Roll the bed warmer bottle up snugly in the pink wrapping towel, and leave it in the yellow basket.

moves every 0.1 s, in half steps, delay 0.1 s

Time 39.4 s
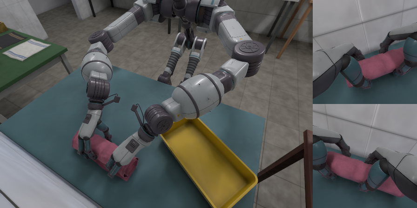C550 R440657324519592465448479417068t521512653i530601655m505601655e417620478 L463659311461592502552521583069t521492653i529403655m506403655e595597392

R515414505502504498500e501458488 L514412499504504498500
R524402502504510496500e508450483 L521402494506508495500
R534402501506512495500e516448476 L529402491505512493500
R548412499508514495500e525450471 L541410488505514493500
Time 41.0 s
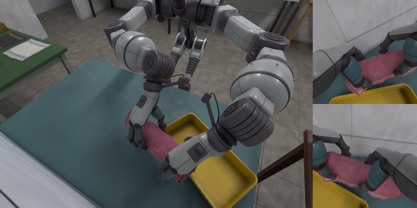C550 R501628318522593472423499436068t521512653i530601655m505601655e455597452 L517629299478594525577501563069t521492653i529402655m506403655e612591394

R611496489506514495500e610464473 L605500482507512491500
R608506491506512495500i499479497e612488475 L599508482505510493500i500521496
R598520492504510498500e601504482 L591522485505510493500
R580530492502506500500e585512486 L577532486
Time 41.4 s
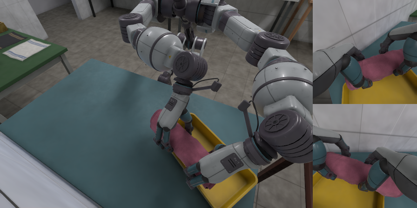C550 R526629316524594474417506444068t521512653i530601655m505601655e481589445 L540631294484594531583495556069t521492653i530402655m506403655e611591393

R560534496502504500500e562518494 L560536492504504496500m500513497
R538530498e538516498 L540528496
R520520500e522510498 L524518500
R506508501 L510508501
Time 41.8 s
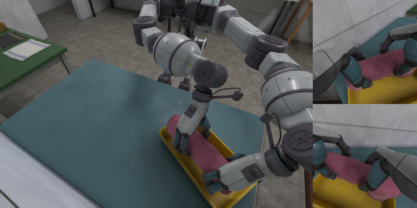C550 R538636314524594475416507446068t521512653i530601655m505601655e491592444 L551638293487593533584493553069t521492653i530402655m505403655e612594393

hold
hold
hold
hold
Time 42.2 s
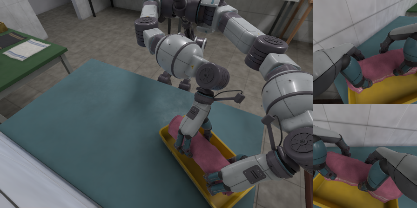C550 R539637314524594475416507446068t521512653i530601655m505601655e492592444 L552639293487594533584493553069t521492653i530402655m505403655e613594393

hold
hold
hold
hold
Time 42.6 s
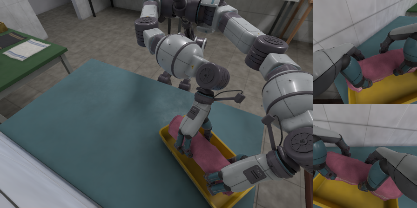C550 R539637314524594475416507446068t521512653i530601655m505601655e492592444 L552639293487594533584493553069t521492653i530402655m505403655e613594393

hold
hold
hold
hold
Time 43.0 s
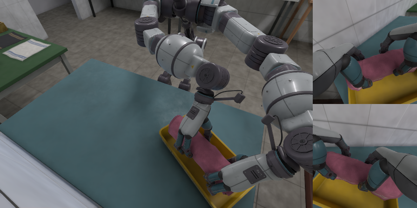C550 R539637314524594475416507446068t521512653i530601655m505601655e492592444 L552639293487594533584493553069t521492653i530402655m505403655e613594393

hold
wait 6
R496506500 L498506500
R496520502 L498518500
R496540502 L500540502
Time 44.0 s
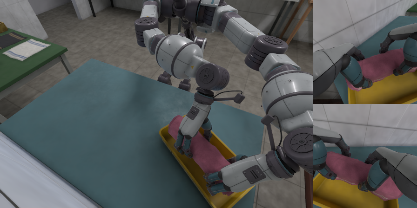C550 R539638314524594475416507446068t521512653i530601655m505601655e492592444 L552640293487594533584493553069t521492653i530402655m505403655e613594393

R498554504 L502554502
R507560507 L509560505
R511556511e494528501 L515556509
R518548514e498522500 L521546514
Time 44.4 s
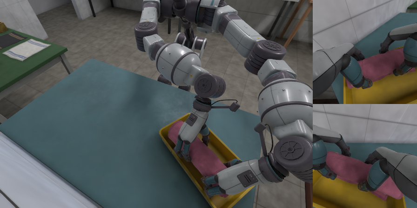C550 R540650315524594475416507446068t521512653i530601655m505601655e491600444 L554652293487594533584493553069t521492653i530402655m505403655e616601394

R522538518e498518502 L526538518
R526530520e500516502 L528528519
R524522520e498512502 L528522519
R518516516e500510500 L521516514
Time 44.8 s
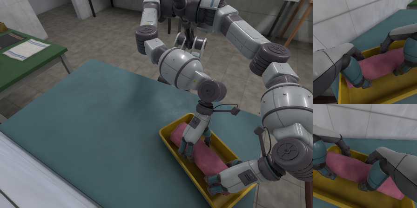C550 R545657319524594475416507446068t521512653i530601655m505601655e491603444 L559659297487594533584493553069t521492653i530402655m505403655e625605397

R511512511e500506502 L513512509
R503508506e502504500 L506508503
R498506502e498504502 L502506502
Re500504500 L500502500500500498500
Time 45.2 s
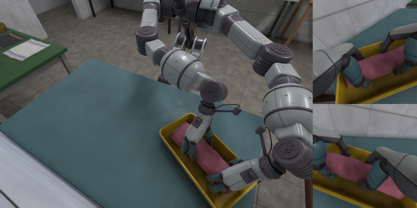C550 R547659320524594475416507446068t521512653i530601655m505601655e491604444 L561661298487594533584493553069t521492653i530402655m505403655e627606397

Rm501488498
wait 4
R498506500t502530496i500481498m500490498 L500502500t502470497i500518498m501510498
Rt501515499i500492500m500497499 L498502498t501483499i500506499m500501499
R496504498t500499500i500505500m500506500 Lt500497500i500493500m500491500
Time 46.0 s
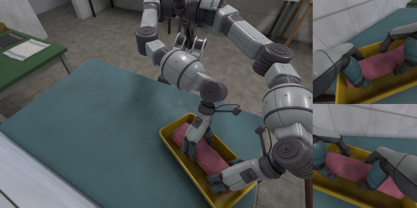C550 R547659320524594475416507446068t521512653i530601655m506601655e491604444 L561662298487594532584493554069t522492653i530402655m506403655e627606397

Rt500493500i499509500m500509500 L496502498t500503500i500488500m500488500
R496504498500500500500t499492500i499509500m500509500 Li500488500m500488500
R496502498m500505500 L496500498t500505500m500493500
R496494498t500498500i500502500m500501500 L500492498t500502500i500498500m500498500
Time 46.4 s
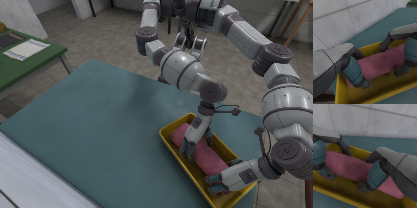C550 R546660319523594475416506446083t521506653i529610655m506610655e491605444 L560662298488594533584493553083t522493653i530390655m506390655e627606397

R496482500 L502482498i500501500
R494468505i500499500 L506468497m500501500
R491454507 L508454495e498474498
R489442509e478464500 L512440495e498466500
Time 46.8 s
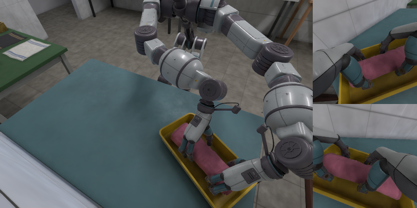C550 R545654320523594475416506446084t521505653i529610655m506610655e489602444 L561656297487594533584493554085t522495653i530389655m506389655e626603397

R489434515e472460503 L518434500e506466501
R493432529e464460504 L529432509
R494436543e452466507 L540436518
R498438559e441466512 L553438529
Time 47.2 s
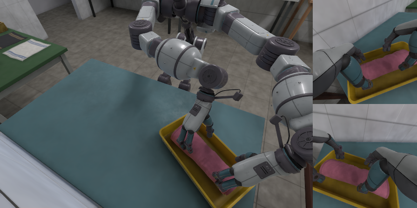C550 R543643324523594474416506446084t521505653i529610655m506610655e484596444 L565645298488594532584493553085t522495653i530389655m506390655e628598397

R501440574e439466512 L562442540
R504442584e439470514 L571442547
R506444586e447454515 L571444547
R504450578e452442519 L564450542
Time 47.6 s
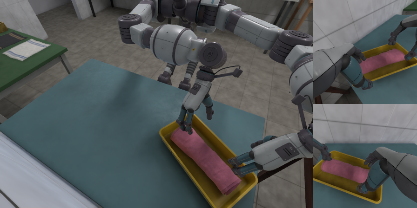C550 R544630341523594473416506446084t521505653i529610655m506610655e469587447 L579631307488594532584493554085t522495653i530390655m506390655e646593405

R503458566e465446515 L554458537
R501472548e479466510 L539470528
R503482530 L526480518
R501492514 L513492507
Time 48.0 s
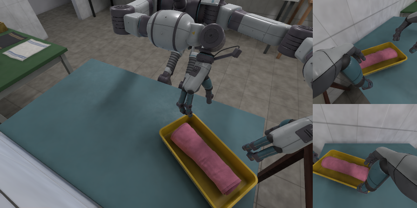C550 R544623351523594474416506446084t521505653i529610655m506610655e464580450 L588625312488594532584493554085t522495653i530390655m506390655e654592410

hold
hold
hold
R500500500
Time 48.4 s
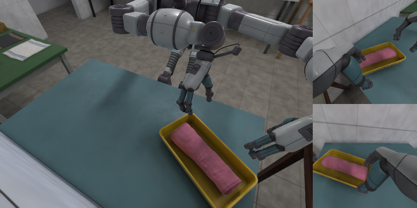C550 R544623352524594475416507446084t521505653i529610655m506610655e463579450 L589624313488594533584493553085t522495653i530390655m506390655e655592410

hold
hold
hold
hold
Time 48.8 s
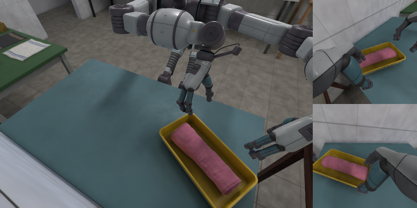C550 R544623352524594475416507446084t521505653i529610655m506610655e463579450 L589624313488594533584493553085t522495653i530390655m506390655e655592410

hold
hold
hold
hold
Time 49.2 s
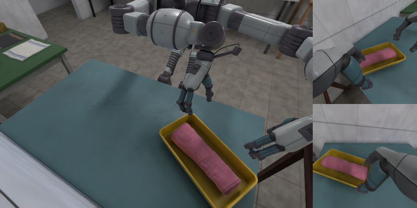C550 R544623352524594475416507446084t521505653i529610655m506610655e463579450 L589624313488594533584492553085t522495653i530390655m506390655e655592410

done
